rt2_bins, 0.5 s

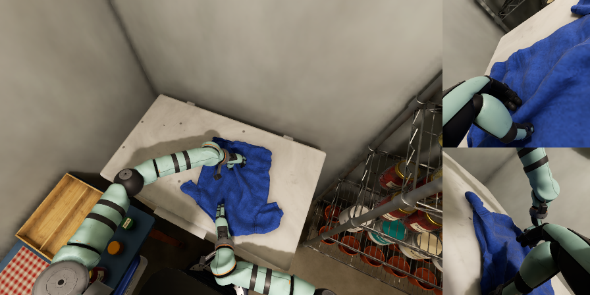R 391 23 64, 42 21 -88, 78 41 47, 81, tips 13 -9 103, 18 89 104, 3 90 105. L 620 60 43, 0 0 -100, -70 71 0, 31, tips 13 -18 104, 17 -62 105, 3 -62 105. Base. Camera 262 -120 966, 40 27 -88, 42 -90 -8

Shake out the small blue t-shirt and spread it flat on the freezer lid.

0 125 127 157 127 135 126 55 128 140 130 128 118 129 129 117 128 126 133 164 129 130 133 115 128 134 129 128 122 129 128 122 129 128 128 128
